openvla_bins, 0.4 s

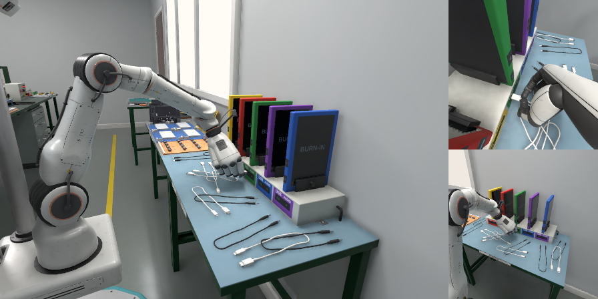R 61 101 1054, 31 72 62, 33 53 -78, 0, tips 23 59 154, 26 79 157, 10 64 89, -14 61 79, -32 59 72. Base. Camera 452, 2 -95 -30

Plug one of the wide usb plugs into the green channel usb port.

123 129 126 128 128 128 0 124 107 140 123 149 142 128 128 128 128 128 128 128 128 128 128 128 128
